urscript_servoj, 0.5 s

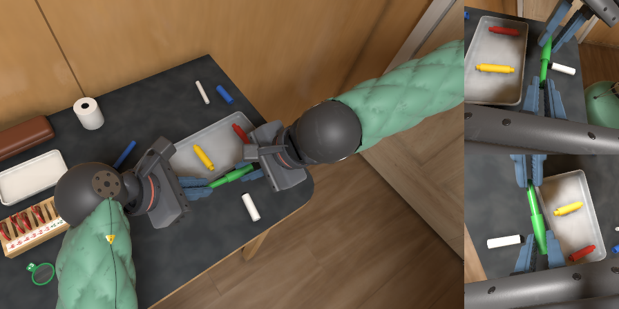R joints 6 102 -15 128 70 -55 1, 624 -545 897, 49 -5 -87, 60 -71 37, 16. L joints 76 -16 -73 52 -65 84 -75, 694 -489 900, -59 -49 -64, -64 77 0, 10. Torso joints 555. Camera 632 -263 1419, 4 -51 -86, -98 -20 8
servoj([0.1039, 1.7732, -0.2651, 2.2260, 1.2264, -0.9596, 0.0205]) # right
rq_move(218) # right
servoj([1.3257, -0.2879, -1.2736, 0.9032, -1.1375, 1.4601, -1.3167]) # left
rq_move(232) # left
set_torso([0.555])

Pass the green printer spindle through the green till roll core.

servoj([0.1029, 1.7721, -0.2633, 2.2260, 1.2260, -0.9611, 0.0205]) # right
rq_move(255) # right
servoj([1.3174, -0.3107, -1.2838, 0.9330, -1.1484, 1.4250, -1.2777]) # left
rq_move(255) # left
